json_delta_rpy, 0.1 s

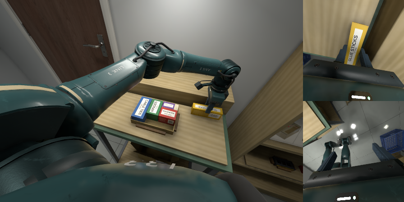R 292 -297 271, 0 0 -100, 0 -100 0, 110. L 569 26 74, 0 0 -100, 95 30 0, 38. Base. Head 34 46. Camera 97 45 511, 58 39 -71, 56 -83 0

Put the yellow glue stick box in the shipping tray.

{"left": {"position": {"x": -3.7, "y": 2.7, "z": 11.9}, "grip": 0.25}}
